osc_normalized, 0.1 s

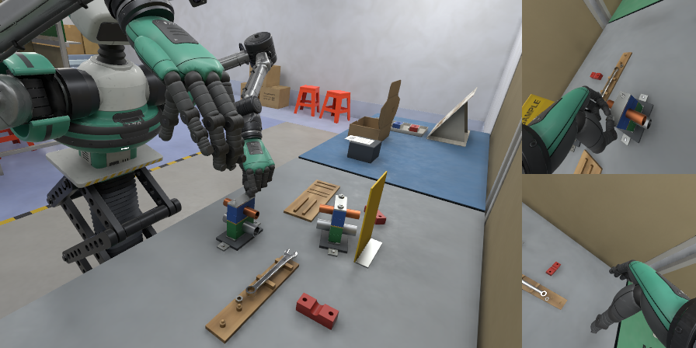R 631 -227 360, 0 0 -100, 100 0 0, 96, tips 15 -12 123, 21 106 124, 4 106 125, -13 107 122, -28 104 102. L 488 79 112, 0 1 -100, -81 58 1, 2, tips 17 -34 106, 19 -57 108, 6 -44 65, -10 -41 58, -21 -41 53. Base. Camera 889 -472 483, -51 76 -42, 81 58 6

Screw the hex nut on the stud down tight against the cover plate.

[0.000, 0.000, 0.000, 0.000, 0.000, 0.000, -1.00, 0.000, 0.000, 0.000, 0.000, 0.000, 0.000, 0.000, 0.000, 0.000, 0.000, 0.000, 0.000, 0.000, 0.000, 0.000, 0.001, -0.003, 0.006, -0.008, 0.007, -0.205, 1.00, 0.000, 0.000, 0.000, 0.000, 0.000, 0.000, 0.000, 0.000, 0.000, 0.000, 0.000, 0.000, 0.000, 0.000, 0.000, 0.000, 0.000, 0.000]
